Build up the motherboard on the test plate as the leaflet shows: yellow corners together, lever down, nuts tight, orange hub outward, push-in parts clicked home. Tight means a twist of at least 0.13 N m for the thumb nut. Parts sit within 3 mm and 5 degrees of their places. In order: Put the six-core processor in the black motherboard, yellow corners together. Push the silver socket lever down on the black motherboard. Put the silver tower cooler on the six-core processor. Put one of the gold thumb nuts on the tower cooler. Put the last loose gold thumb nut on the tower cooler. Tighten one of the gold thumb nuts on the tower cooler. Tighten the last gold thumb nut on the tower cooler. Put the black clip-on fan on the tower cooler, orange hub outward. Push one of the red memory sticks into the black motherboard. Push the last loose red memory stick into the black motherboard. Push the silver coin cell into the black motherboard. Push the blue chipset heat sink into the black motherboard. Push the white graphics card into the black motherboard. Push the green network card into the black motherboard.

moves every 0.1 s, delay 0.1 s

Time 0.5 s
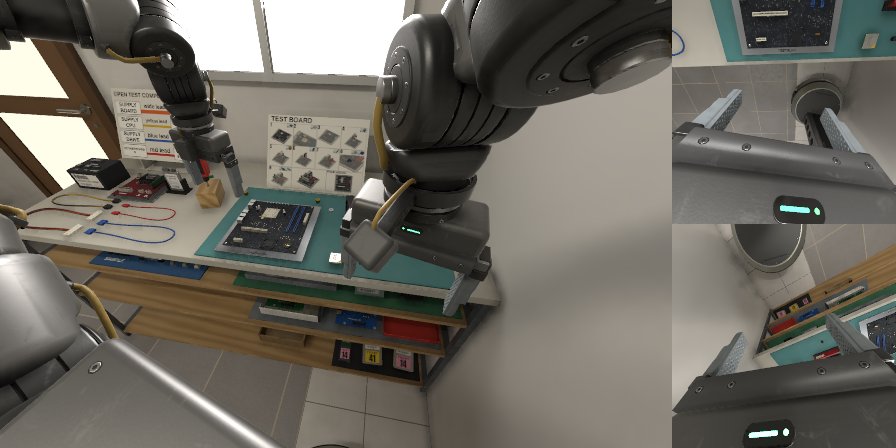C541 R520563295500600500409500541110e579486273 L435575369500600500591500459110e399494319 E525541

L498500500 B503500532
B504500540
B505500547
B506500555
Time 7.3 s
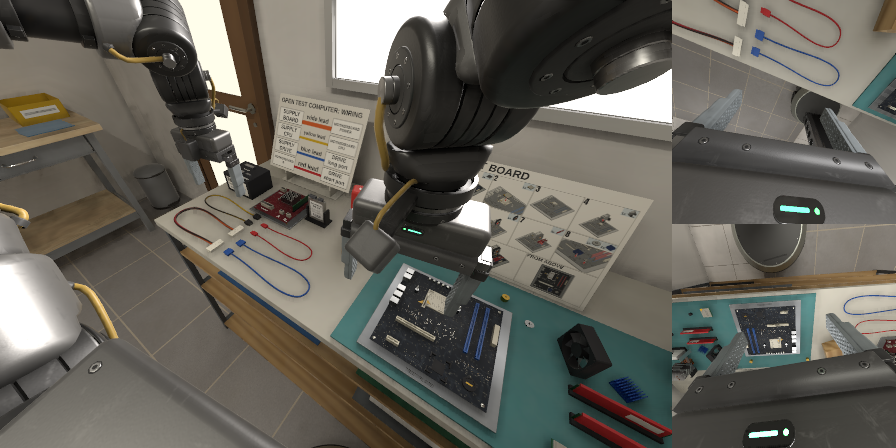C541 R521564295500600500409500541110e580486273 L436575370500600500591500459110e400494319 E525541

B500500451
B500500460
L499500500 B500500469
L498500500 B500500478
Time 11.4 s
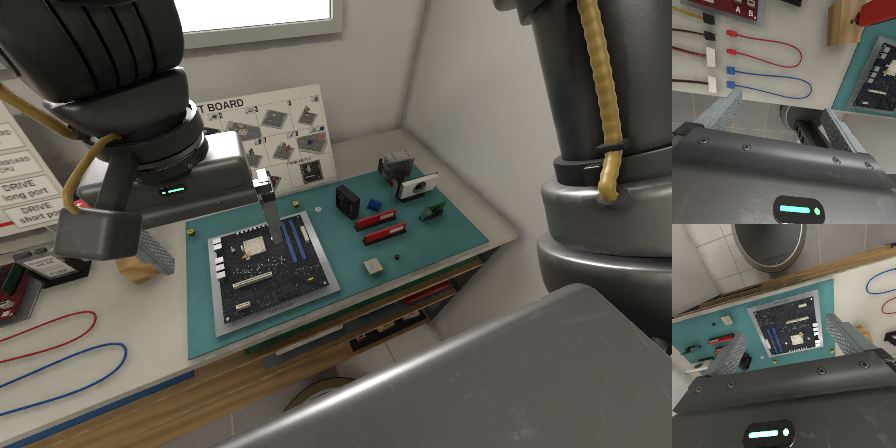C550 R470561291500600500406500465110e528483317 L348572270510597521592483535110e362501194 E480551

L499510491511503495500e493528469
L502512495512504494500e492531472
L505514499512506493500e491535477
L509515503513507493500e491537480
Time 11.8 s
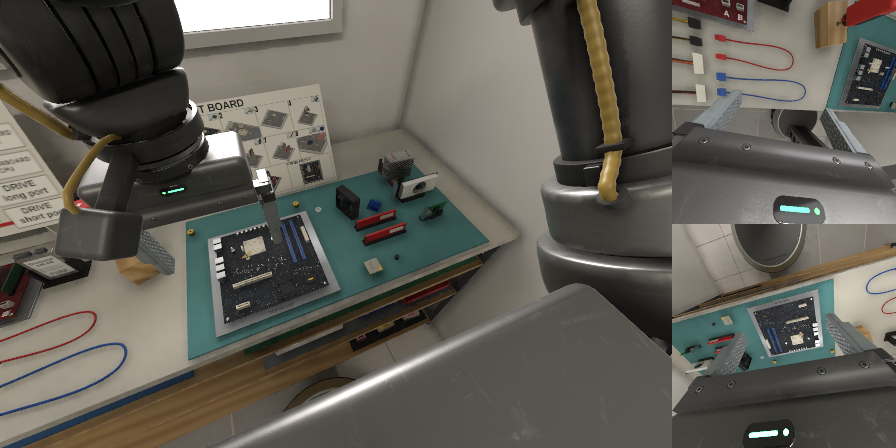C550 R470561291500600500406500465110e528483318 L348576267518592536592471527110e359513183 E480551

L512515508513508494500e491539484
L516514514514509494500e490541489
L521513519514511494500e489542495
L525512523514512494500e488544501
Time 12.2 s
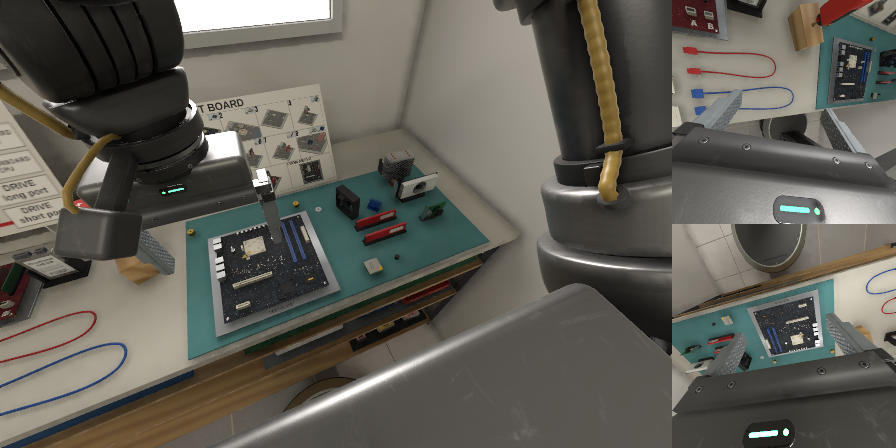C550 R470560291500600500406500465110e528483318 L353582271531581549591460510110e355529178 E480551

L528511527514513494500e488543508
L531510529512513494500e488539515
L536510530510513494500e488536522
L539509530507512494500
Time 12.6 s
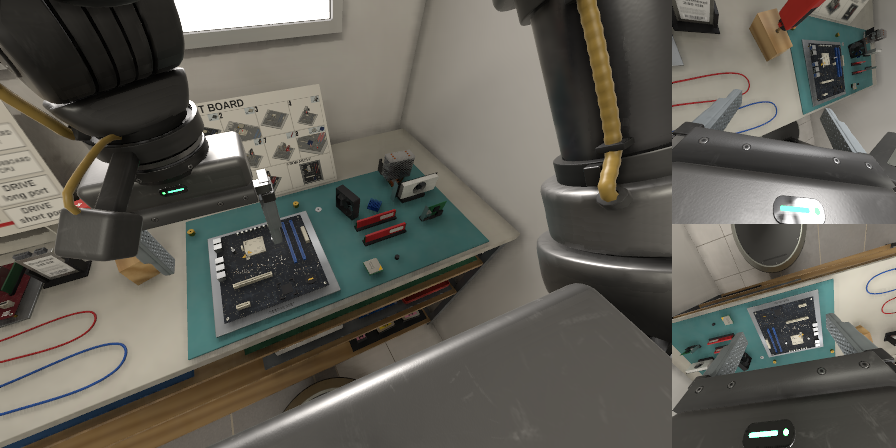C550 R470560291500600500406500465110e528483317 L365586282546569555587453486110e351545183 E480551

L542508530504512494500
L544509528500512494500e489524540
L545508526498512496500e490514543
L544505523496512498500e492503545
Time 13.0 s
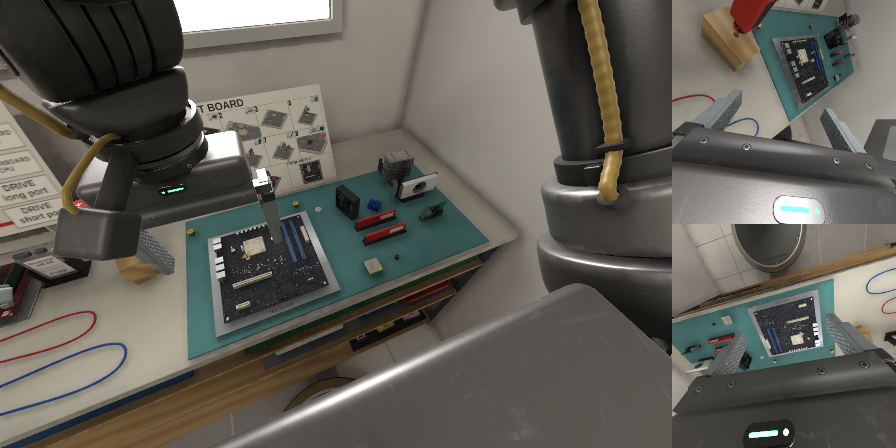C550 R470561291500600500406500465110e528483317 L381590293561562549579447470110e347554198 E480551

L544504520495512501500e495499547
L541502517494512503500e497495549
L537501514494512505500e499486547
L533500511494511508500e502479545
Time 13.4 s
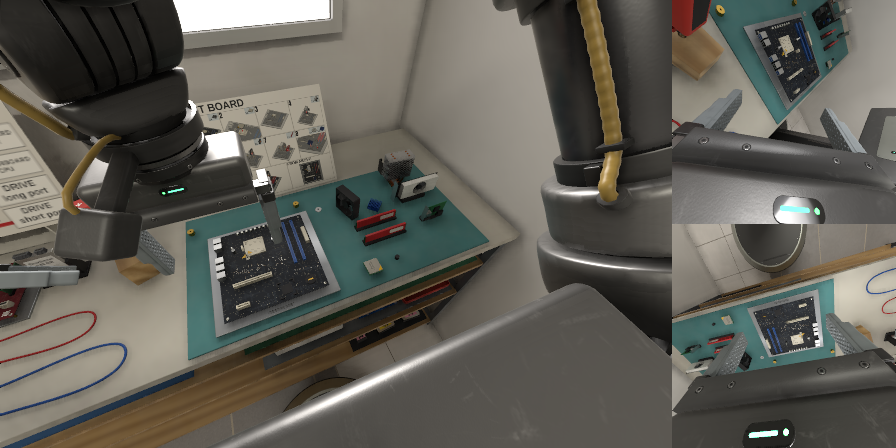C550 R470560291500600500406500465110e527483317 L398592301567566534574445461110e345552217 E480551

L529498509494510510500e504473543
L524498506494510512500e507471542
L517498504494508513500e509467536
L511497502495507514500e512464532
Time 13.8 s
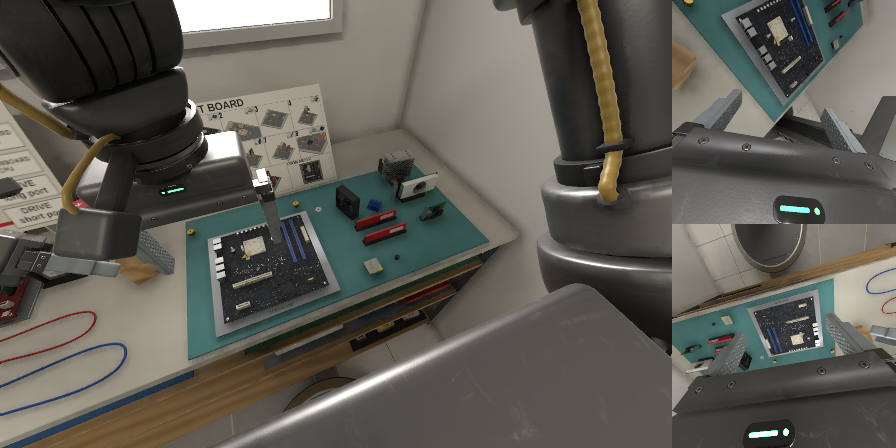C550 R470560291500600500406500465110e527483317 L409591305561577519575452455110e347541233 E480551

L506496501495505515500e513461527
L501495499495504515500e515461523
L497495498496503516500e516460518
L494494498496502516500e517461515
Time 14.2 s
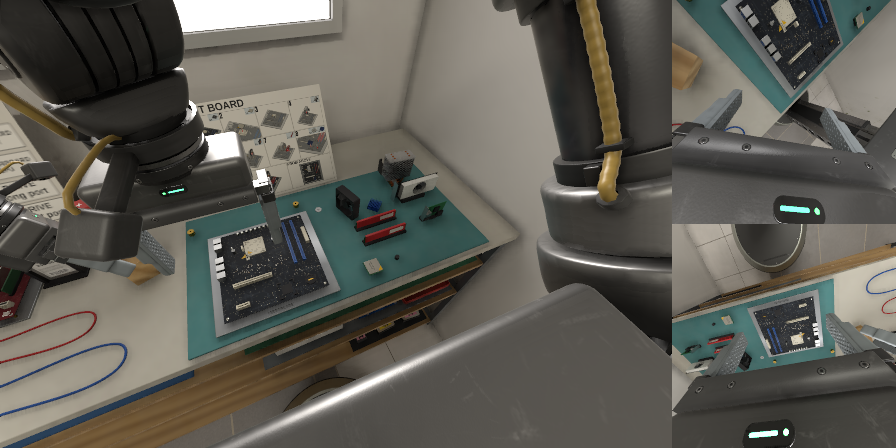C550 R470561291500600500406500465110e527483317 L411590305545589509581465453110e353525243 E480551

L491493497496501516500e518462513
L488492496496500515500e518465510
L486492495497499514500e517468505
L485492495497498513500e517470504
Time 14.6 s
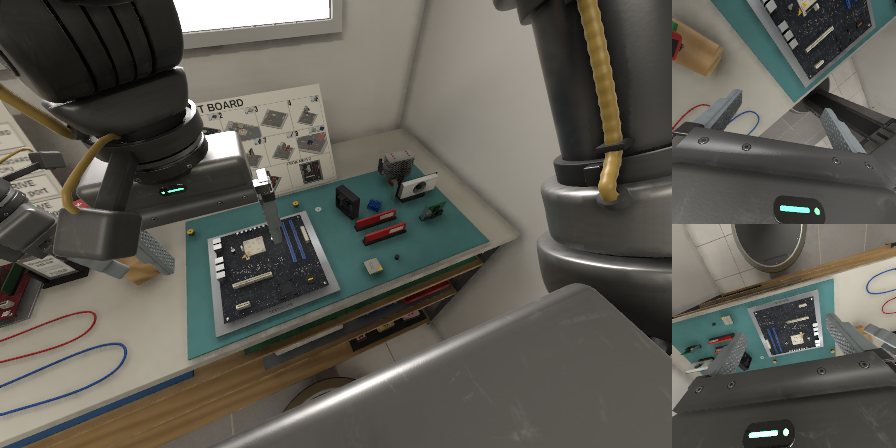C550 R470561291500600500406500465110e527483317 L407587304525597504586480453110e360511246 E480551

L485492494497498512500e516473502
L485492495498497511500e515476501
L487492495498497510500e513480500
L489493495499498508500e511483500
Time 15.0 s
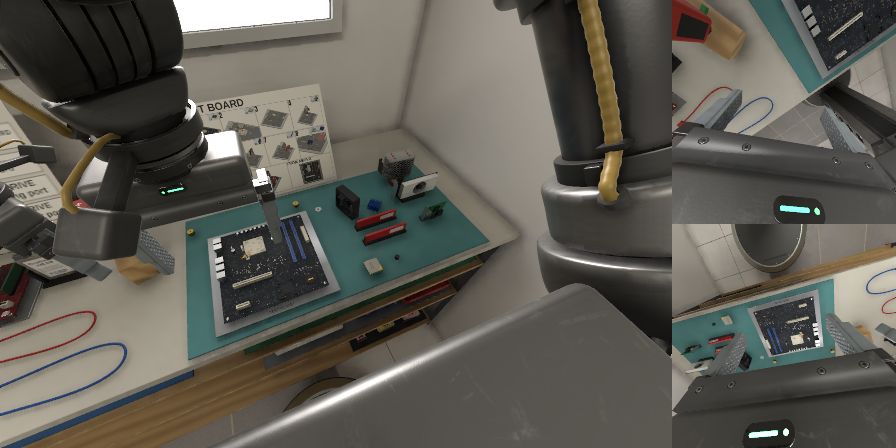C550 R470560291500600500406500465110e527483317 L401584302509600502590492457110e365502247 E480551

L490494496499498507500e509486499
L492496497499499505500e507490500
L495497498499499503500e505494500
hold
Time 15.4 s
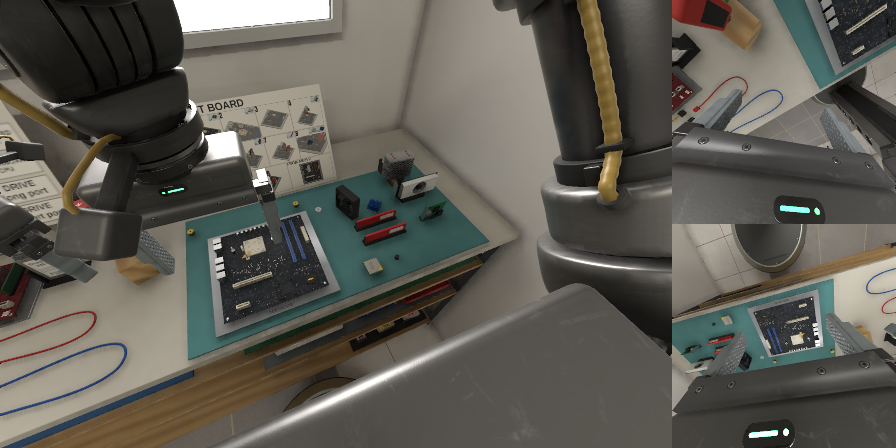C550 R470560291500600500406500465110e527483317 L397582300501600500591499459110e368498246 E480551

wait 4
L501500500
hold
hold
R502502501500501500460
R510512507500508500460e509501506
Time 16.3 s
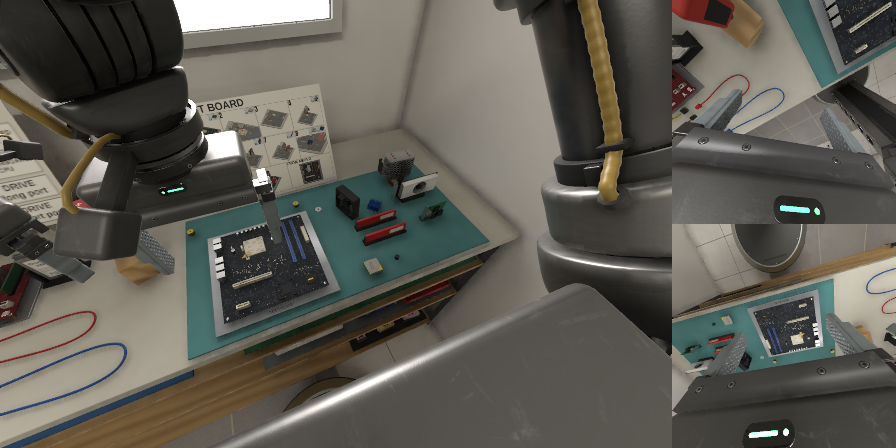C550 R470560291500600500406500465110e528483318 L397582300500600500591500459110e369497246 E480551

R520525514500516500460e516506516
R531537522500523500460e521516528
R537544526500528500470
R540548528500531500500 L501500501
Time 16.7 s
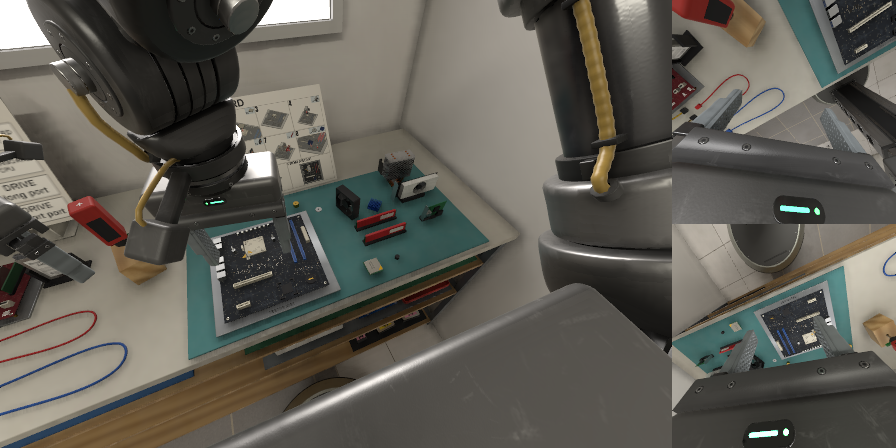C550 R478571297500600500401500488064e535489328 L397582300500600500591500459110e369497247 E480551

R540548528500531500500
R540548527500531500500
R540548527500531500500
R540548527500530500500e531536526
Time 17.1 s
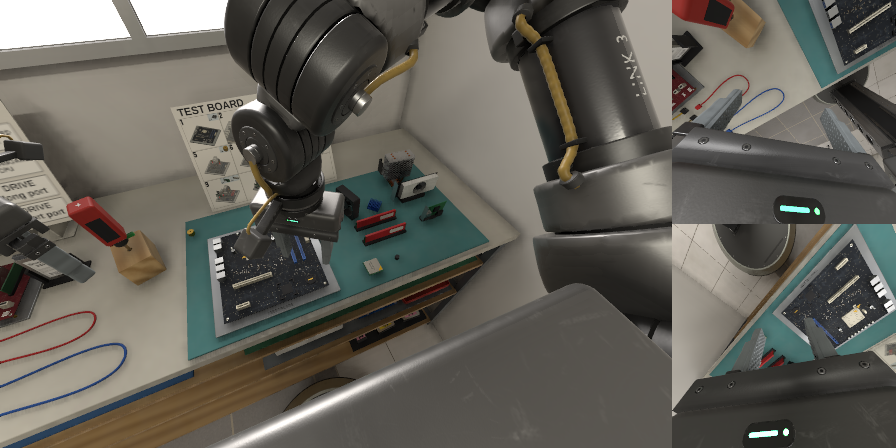C550 R494591308500600500405500530056e546503341 L397582300500600500591500459110e369497246 E480551

R540549528500531500500e533537523
R540548528500531500500
R540548527500531500500
R540548527501530500500
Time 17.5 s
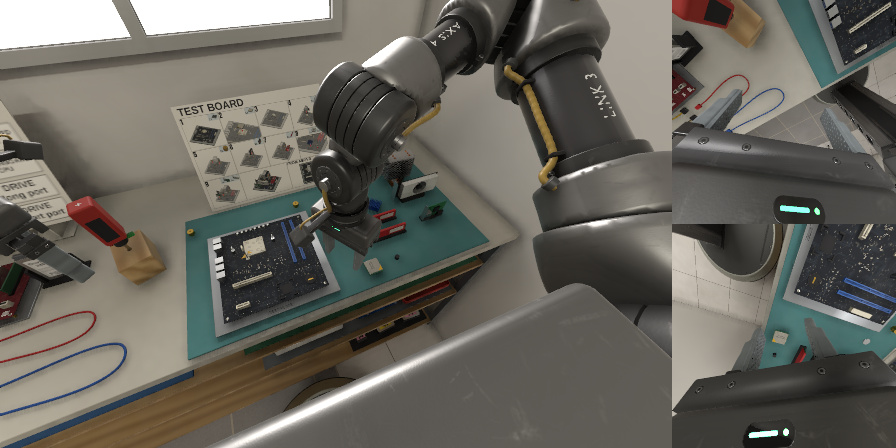C550 R510610319500600499426500567056e560519350 L397582300500600500591500459110e369497246 E480551

R539547527501530499500
R533540523501526499500
R525529517500519500500
R514516510501511500500
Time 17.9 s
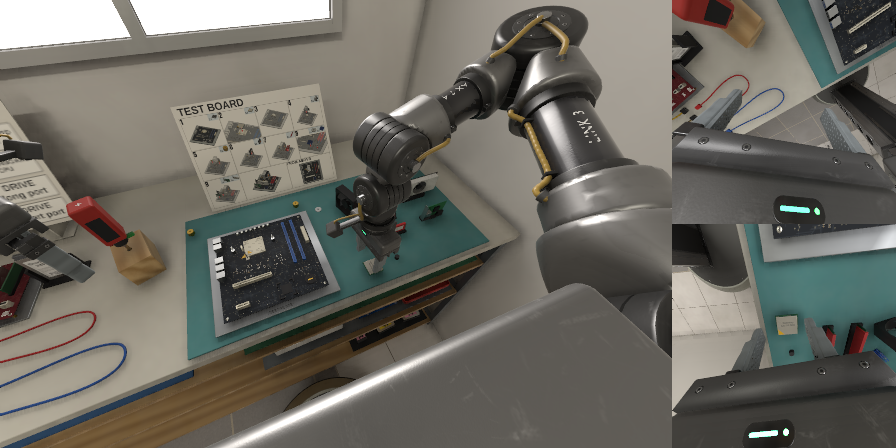C550 R524627329500600500456501590056e575535353 L397582300500600500591500459110e368497246 E480551

R505506504
hold
hold
hold
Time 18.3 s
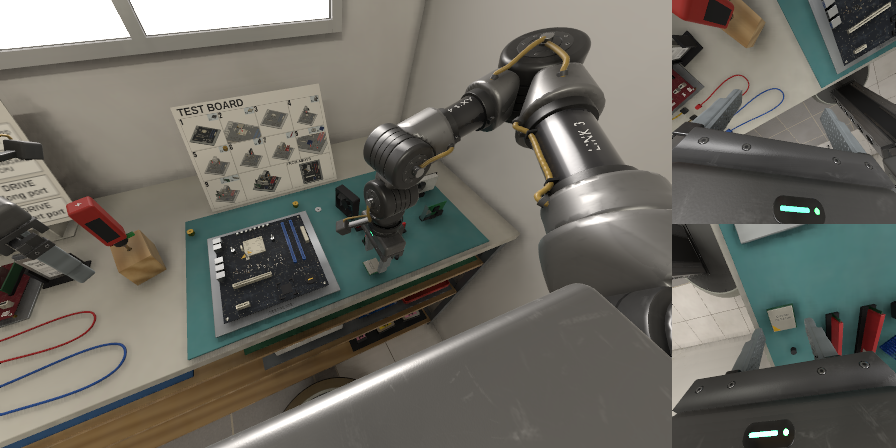C550 R526630331500600500462500592056e576536353 L397582300500600500591500459110e369497247 E480551

hold
R501504499
R502508498e500504501
R502510498499500501500e501506500
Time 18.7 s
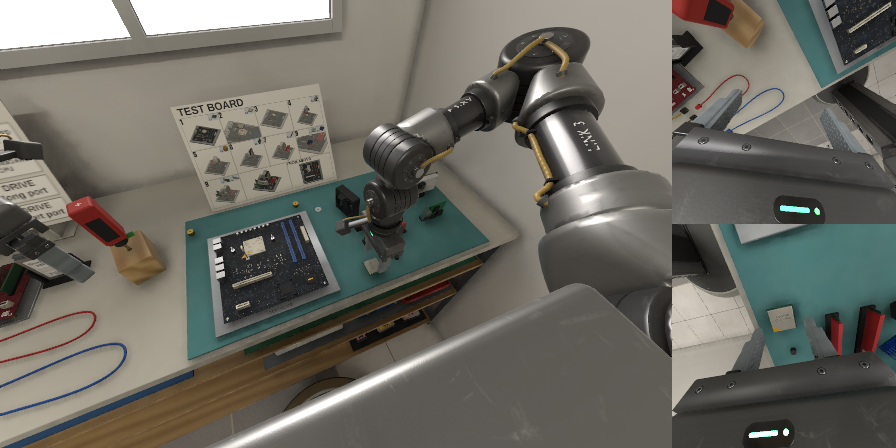C550 R526631331500600500462500592056e576537353 L397582300500600500591500459110e369497247 E480551

R501511499
R502515499
R501518499
R500514500
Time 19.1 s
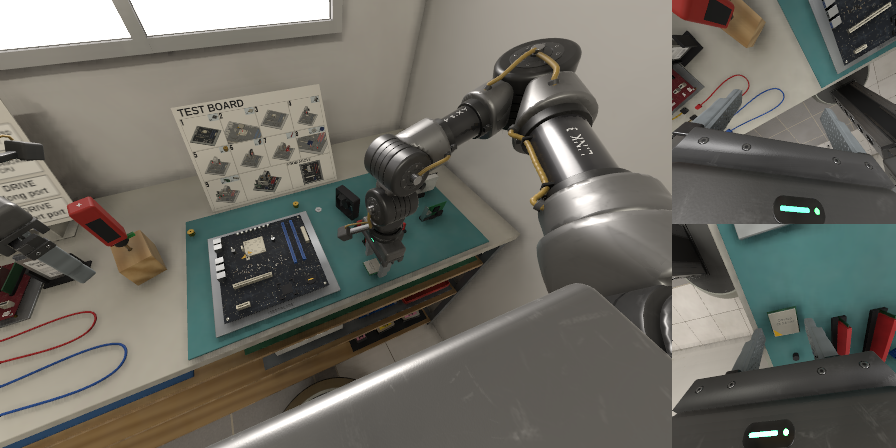C550 R527637330500600499462500592056e576542354 L397582300500600500591500459110e368497247 E480551

R499508500
R500503500
hold
hold
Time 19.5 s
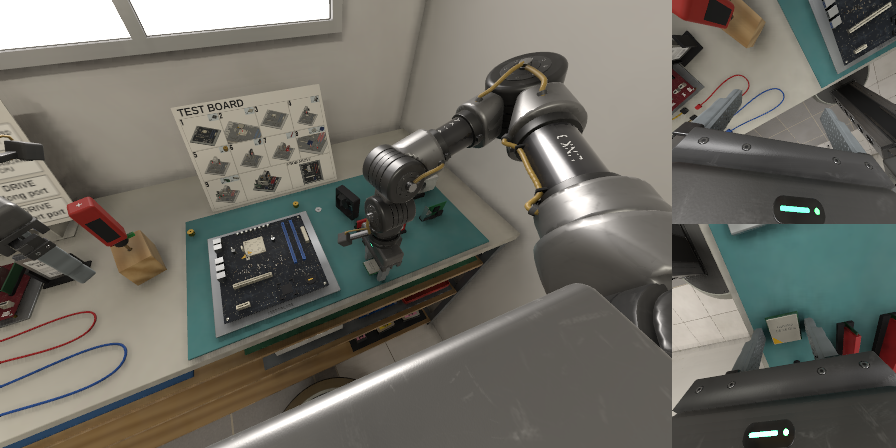C550 R527640330499600499462500592056e576544354 L397582300500600500591500459110e369497247 E480551

R500500500500500500476
hold
hold
hold
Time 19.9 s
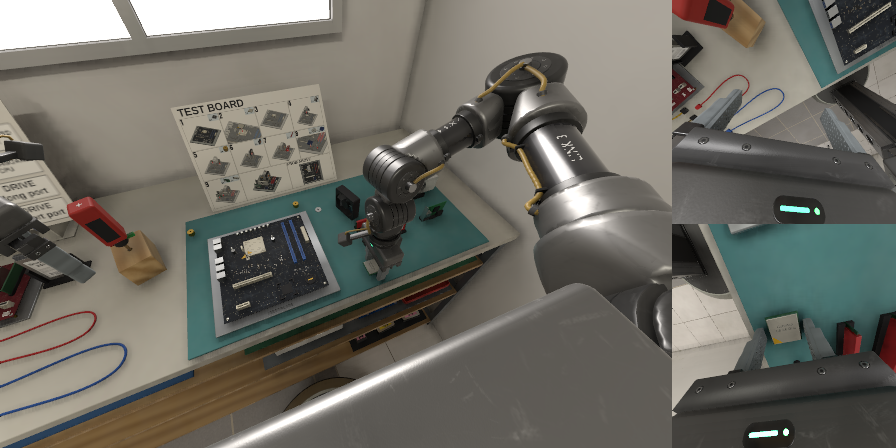C550 R527640330499600499462500592039e576544354 L397582300500600500591500459110e369497247 E480551

hold
hold
hold
R500500500500500500504
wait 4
R500493500
R497486500500501500500
R484485502500508500500
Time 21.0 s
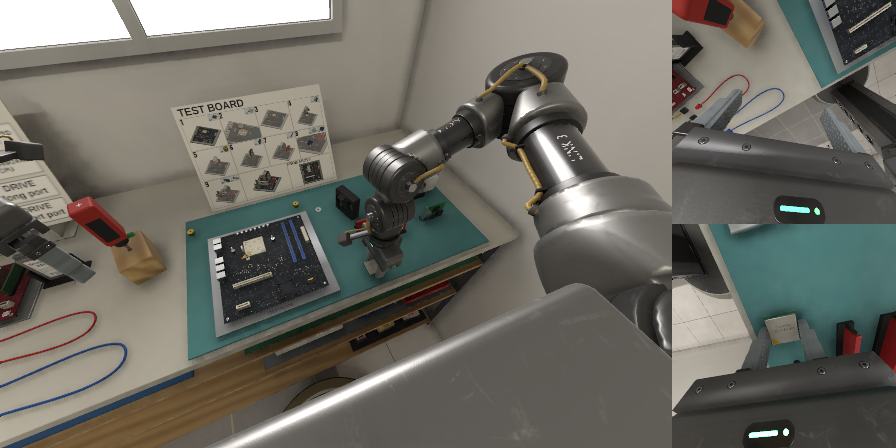C550 R527638330499600499462500592039e576542354 L397582300500600500591500459110e368497246 E480551

R469489505500517500500
R453492508500527499500
R443491510501532500500
R438490510501535500500e444492498
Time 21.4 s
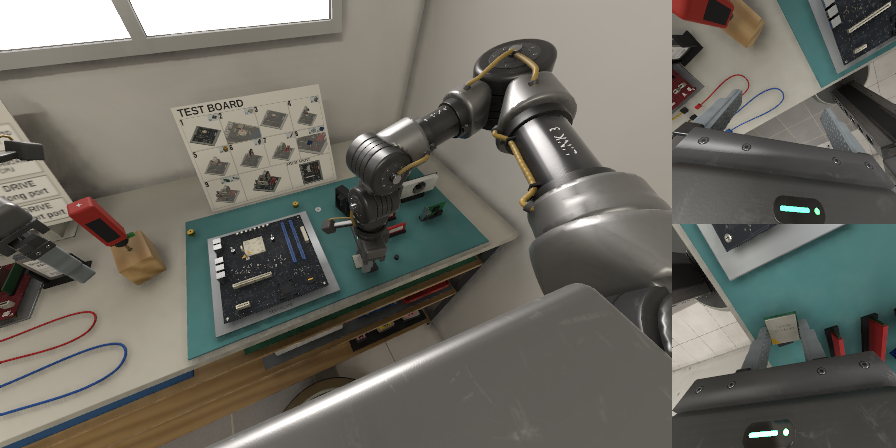C550 R513634333500600499488501599039e561539355 L397582300500600500591500459110e368497247 E480551

R437489510501535500500e445492495
R437489510500535500500e445490491
R438490510501535501500e446487487
R438490511501535501500e446491484
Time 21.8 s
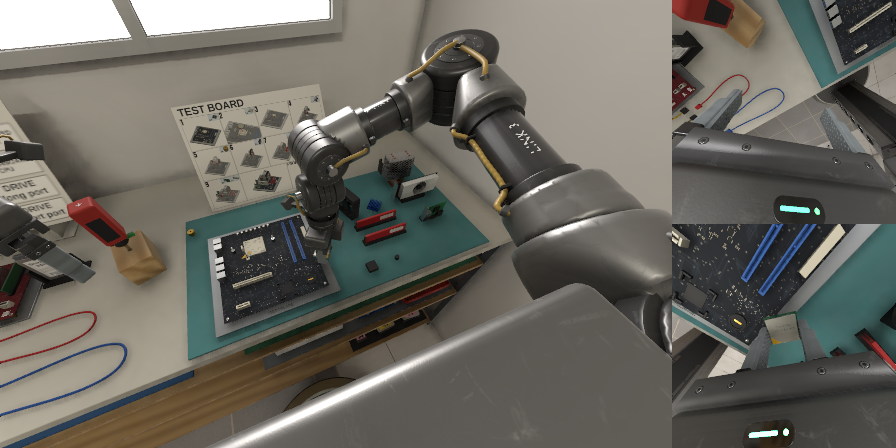C550 R488630337500600500535500594039e539535351 L397582300500600500591500459110e369497247 E480551

R439490511501535500500e449498483
R438489510500535500500e448503480
R440492510500535500500e447499475
R444500509501533501500e449503473
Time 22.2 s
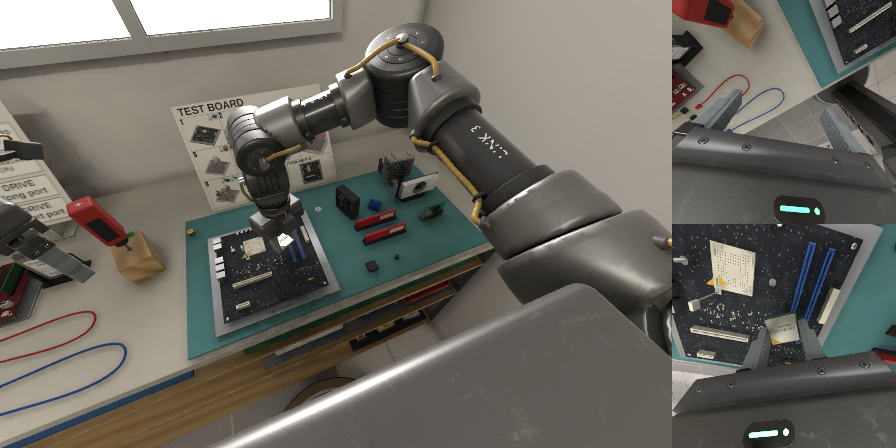C550 R464626341501600500575500566039e518534343 L397582300500600500591500459110e369497246 E480551

R452510508501529501500
R470519505501517500500
R487522504501507500500
R498516502
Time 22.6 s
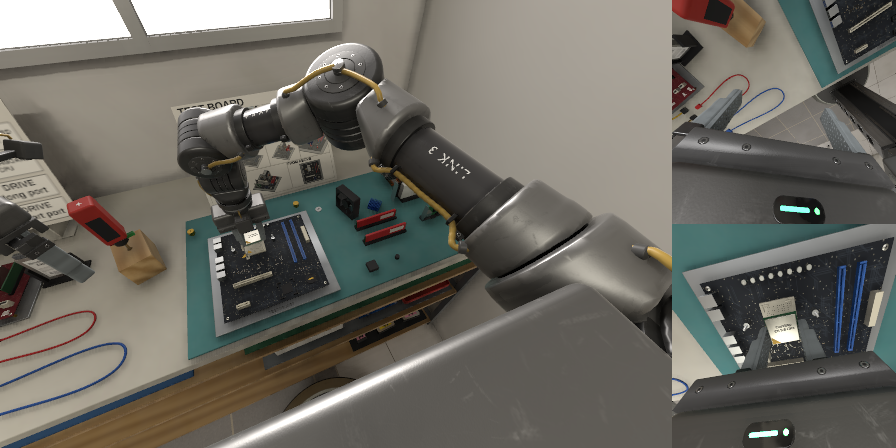C550 R448630343501600500592499539039e504540335 L397582300500600500591500459110e369497247 E480551

hold
R501501500
hold
hold
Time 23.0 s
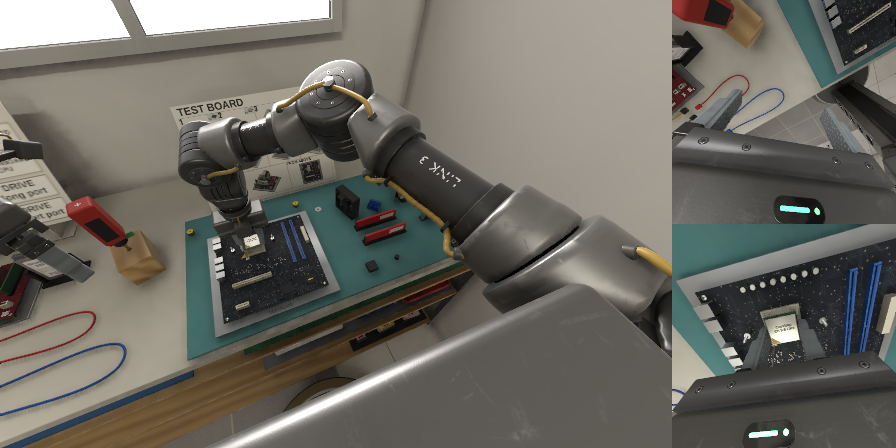C550 R447633343500600501592500538039e504541335 L397582300500600500591500459110e368497246 E480551

hold
hold
hold
hold
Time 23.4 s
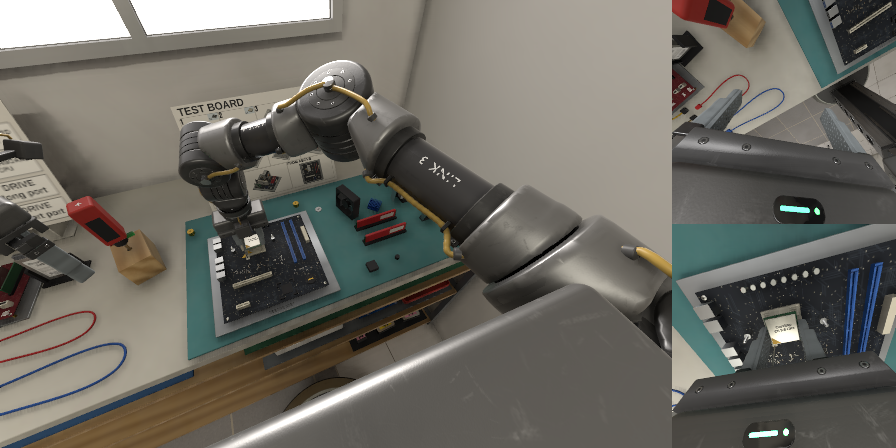C550 R447633343500600501592499538039e504541335 L397582300500600500591500459110e369497246 E480551

R501500499502500501500
R501501499505500502500
R501501499
hold
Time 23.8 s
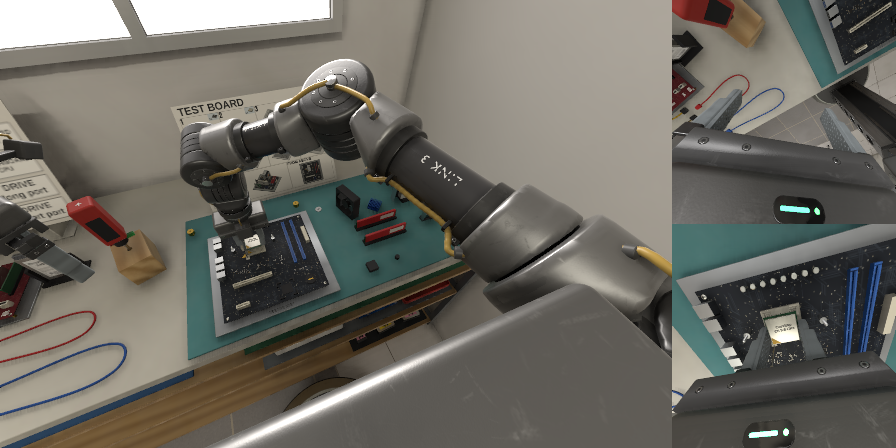C550 R448633343499600505592499538039e505541336 L397582300500600500591500459110e369497246 E480551

R501500500500501501500
hold
R500500500500500500500
hold
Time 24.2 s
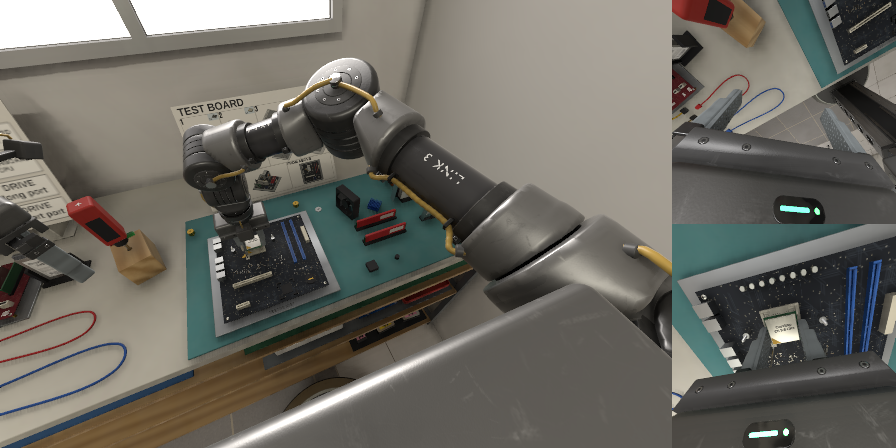C550 R448634343498600505593500538039e506541337 L397582300500600500591500459110e369497246 E480551

hold
R501500500
R501502500
R500503500
